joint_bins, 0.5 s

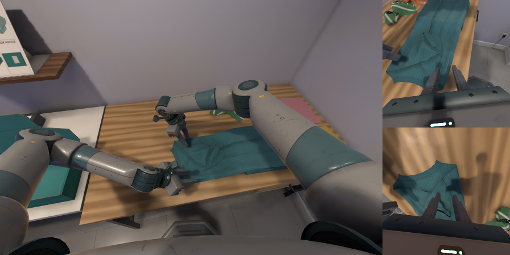R joints 75 0 -108 70 -100 87 3, 586 2 886, -6 -32 -95, 95 -30 4, 40. L joints 60 34 -116 130 8 -51 65, 380 -12 887, 27 -59 -76, -87 -49 8, 40. Torso joints 864. Base. Head -3 52. Camera 132 -2 1582, 61 -3 -79, -5 -100 0

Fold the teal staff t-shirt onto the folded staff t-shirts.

119 93 118 72 127 133 73 80 111 159 136 99 80 209 113 80 128 128 128 128 128 128
